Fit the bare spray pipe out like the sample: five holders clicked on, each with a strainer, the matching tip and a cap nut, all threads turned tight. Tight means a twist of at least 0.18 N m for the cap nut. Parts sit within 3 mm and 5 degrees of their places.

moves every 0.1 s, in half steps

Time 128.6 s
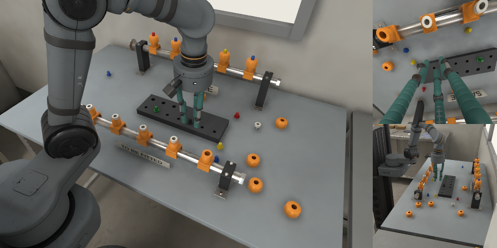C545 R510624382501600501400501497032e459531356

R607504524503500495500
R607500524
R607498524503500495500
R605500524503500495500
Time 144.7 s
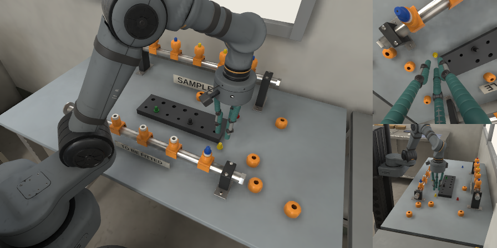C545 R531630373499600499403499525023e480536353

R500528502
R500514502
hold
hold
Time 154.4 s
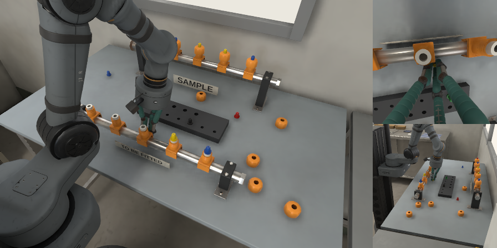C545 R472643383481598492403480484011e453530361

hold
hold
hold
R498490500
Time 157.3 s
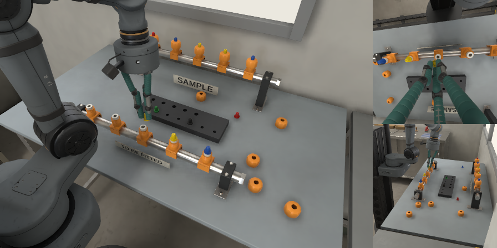C545 R474611373500599486401498484011e432526344

R484526490515502520500
R489524494512500512500
R493520495507500507500
R496516499
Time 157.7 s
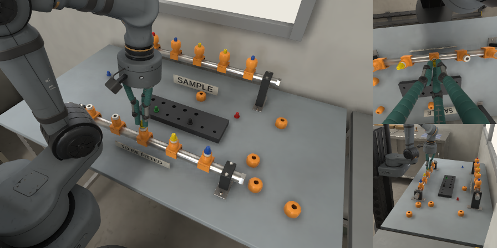C545 R472617371491599494402491484011e433526341

R500512500
R500508500
R500506500
hold
hold
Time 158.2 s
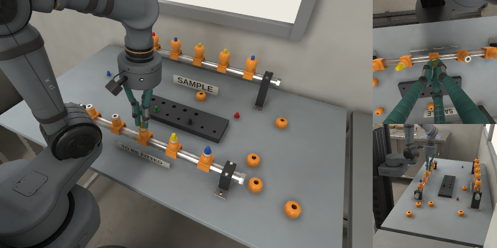C545 R472617372492599494402491484011e434526342

R500504500
R500500500
R500492500
R500484500
R500478500
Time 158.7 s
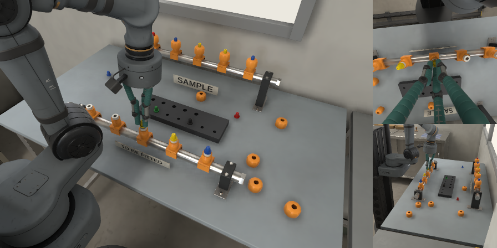C545 R472616372491599494402491484011e433526341

R500478500
R500478500
R500480502
R503488510
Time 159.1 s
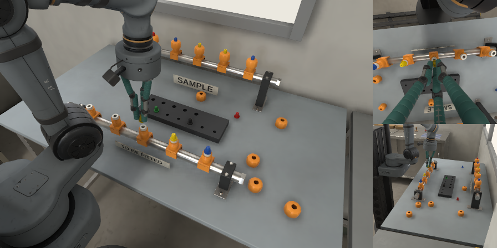C545 R472611372492599494402491484011e432526340

R509498517
R509502519500500502500
R509500517
R505500509
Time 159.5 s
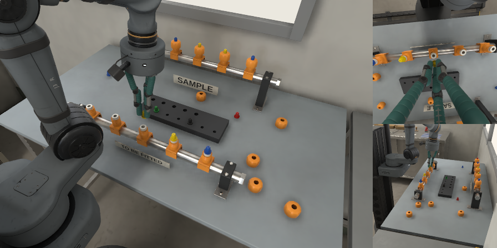C545 R474610375491599494402490484011e436526343

R503500504
hold
hold
R500500500
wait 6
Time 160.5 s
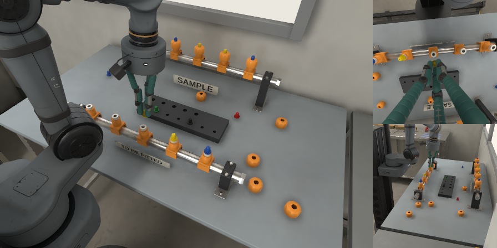C545 R474610376491599494402490484011e436526343

R506508511
R512522524
R520544539
R524564549
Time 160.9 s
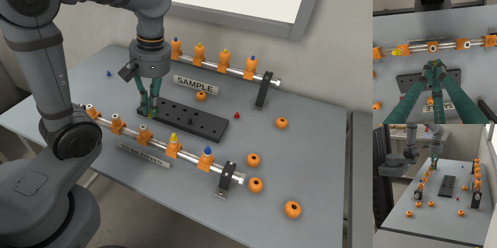C545 R477618382491599493402490484011e441526348

R523574547500500498500
R520572539
R512560523
R503550510
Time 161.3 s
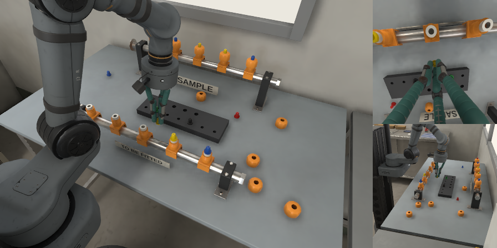C545 R481632389491599492402490484011e450529359

R500542502
R500538500
R500526500
R502512500
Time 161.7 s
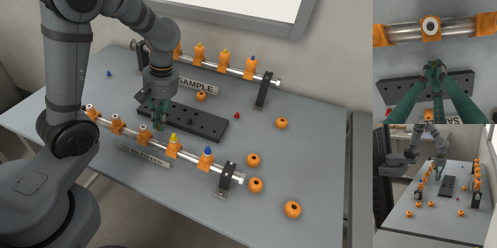C545 R481639389491599493402490484011e453530362

R500504500
R500502500
hold
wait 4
R500502500
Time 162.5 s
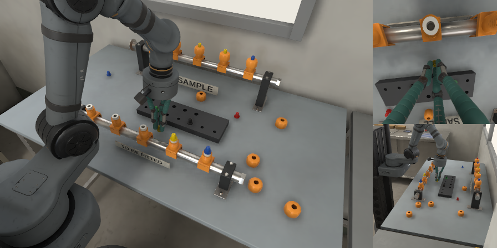C545 R481640389491599493402490484011e453530363

R500506500
R500510500
R500512500
R500512500
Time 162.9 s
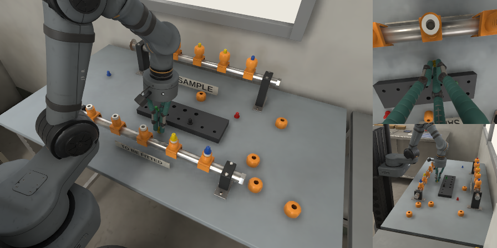C545 R481642389491599493402490484011e454531363

R500510500
R500506498
hold
hold
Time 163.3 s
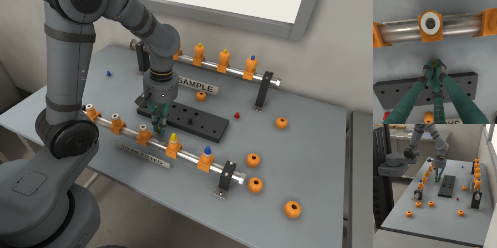C545 R481643389492599494402491484011e454531364

R500506500498500500511
hold
R500504500
hold
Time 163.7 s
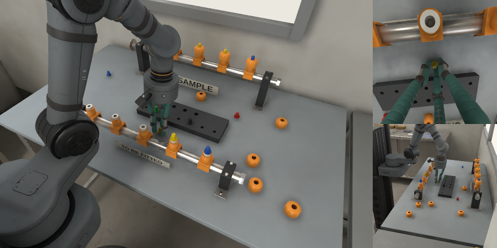C545 R481644389491599493402490484022e454531364

R500494498
R500488500
R500474502502500500500
R500458502504500497500
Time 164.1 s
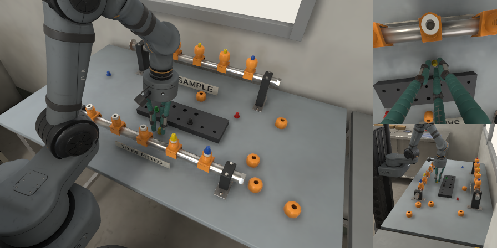C545 R481641389492599493402491484022e453530363

R503454504507500493500
R503464506508500489500
R503480504506500489503
R503494504503500493503
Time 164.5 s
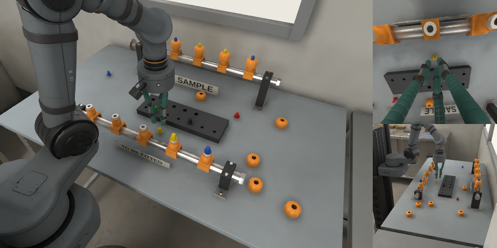C545 R481633390499600499401499483022e446528357

R502500502502500498503
hold
R500500500
hold
hold
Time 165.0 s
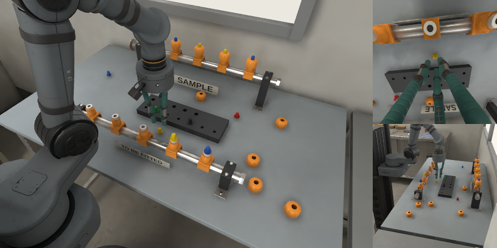C545 R482633391500600500401500483025e445527356

hold
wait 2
R497502496
R495508493
R495518493
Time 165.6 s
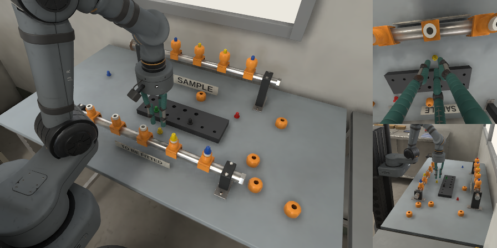C545 R481634390500600500401500483025e445527356

R497526494
R500530498
R500530498
R500526500
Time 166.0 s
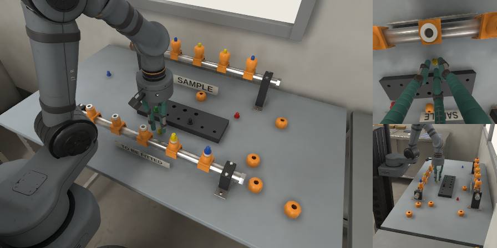C545 R481640389500600500401500483025e447528358

R500520500500500500484
R500512500
R500506500
hold
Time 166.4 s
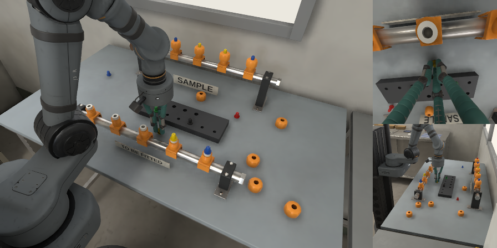C545 R481643389500600500401500483011e449529360

hold
R500494500
R500482500
R500460500
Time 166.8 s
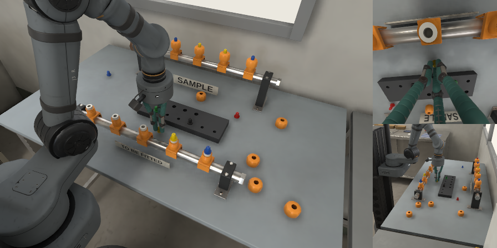C545 R481640389500600500401500483011e448528359

R497440496
R492430485
R486426474e453492457
R482426460e446494452
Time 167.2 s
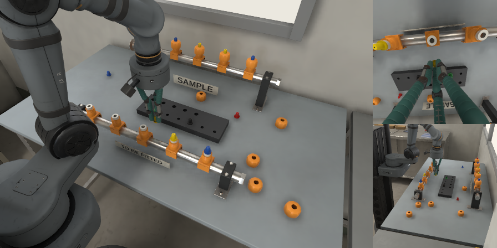C545 R479624385500600500401500483011e439526350

R476428451
R476436451
R479448457
R486468472
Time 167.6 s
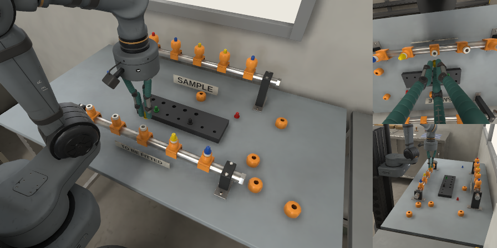C545 R474611375501600501401501484011e428526339

R494484487
R499494496
hold
hold
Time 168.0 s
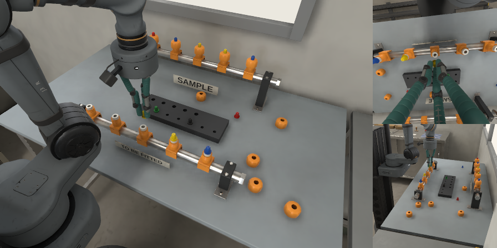C545 R473610374500600500401500484011e428527338

hold
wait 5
R497504494
R493510491
R492520487502500500500
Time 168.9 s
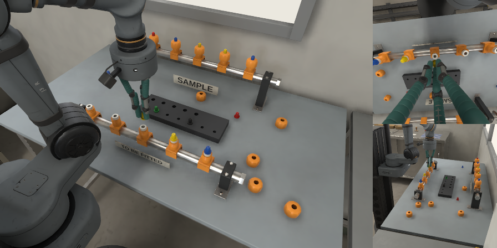C545 R473611373500600500401500484011e427527338

R492526485
R495524491
R497518496
R500514500
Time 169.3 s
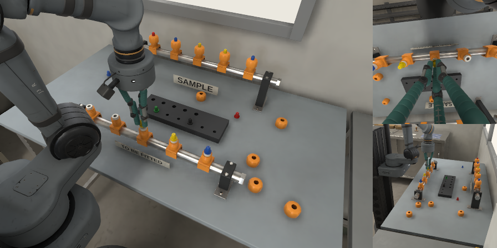C545 R471616371500600500401500483011e425527337

R500510500
R500506500
R500504500
hold
hold
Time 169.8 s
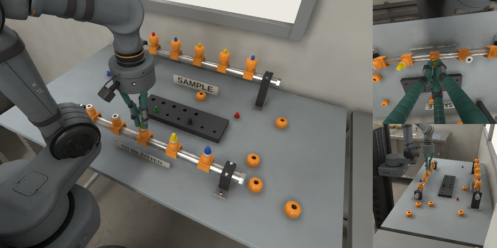C545 R471617371500600500401500484011e426527337

R500504500500500500512
hold
hold
hold
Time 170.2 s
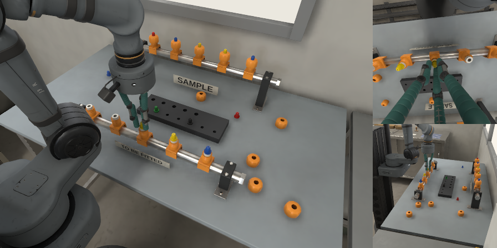C545 R471618371500600500401500484021e426527337

R500498500
hold
R500494500
R500484500
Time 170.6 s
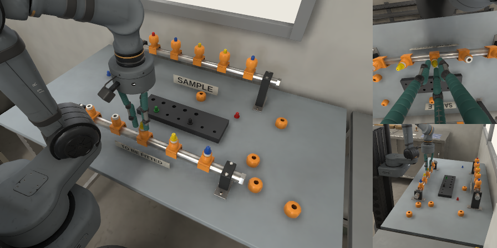C545 R471617371500600500401500484023e426527337

R509472505
R524466512
R546472523
R570486536
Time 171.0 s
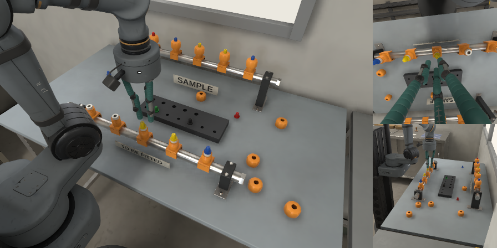C545 R477611374500600500401500484023e430526339

R587496541
R592500545502500498500
R592500547
R592500547
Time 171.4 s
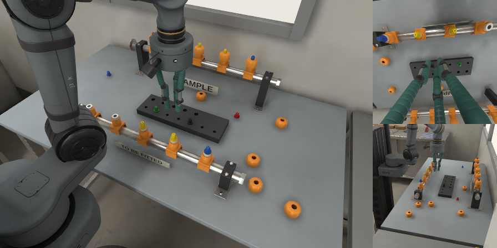C545 R496610383500600500401500484023e449527349

R594502546
R594502546504500497500
R592500547
R592500545503500495500
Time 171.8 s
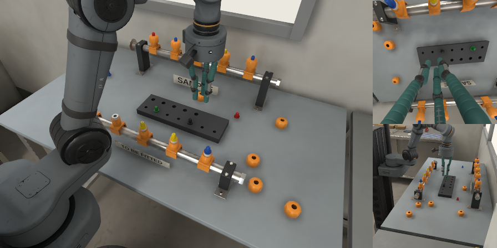C545 R517610393500600500401500484023e468533359

R594506546
R594514546
R588530543
R583548540504500497500
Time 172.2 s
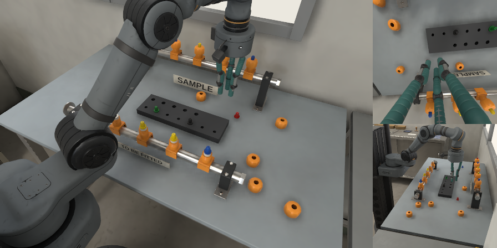C545 R536614403501600501401501484023e488547368

R570560536
R555564530
R538560521
R520550511
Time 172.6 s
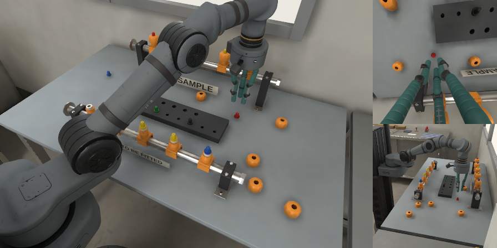C545 R548628409501600501401502484023e500563373

R509534505
R505518503
R502506502502500498500
hold
